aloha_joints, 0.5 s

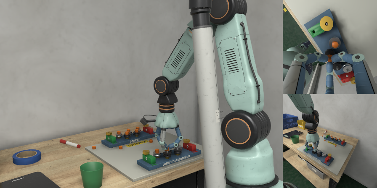R joints -13 -1 138 -3 35 73, 280 65 70, 0 0 -100, 53 -85 0, 10, tips 0 -13 132, 12 6 132, -11 6 133. Torso joints 271. Base. Camera -599 803 509, 80 -57 -19, -58 -81 -2
[-0.221, -0.012, 2.404, -0.056, 0.614, 1.276, 0.07, 0.000, -0.013, 0.132, 0.012, 0.006, 0.132, -0.011, 0.006, 0.133, 0.271, 0.000, 0.000, 0.000]

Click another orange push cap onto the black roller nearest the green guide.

[-0.219, 0.014, 2.416, -0.059, 0.576, 1.278, 0.00, 0.000, -0.010, 0.130, 0.007, 0.004, 0.130, -0.007, 0.003, 0.130, 0.271, 0.000, 0.000, 0.000]
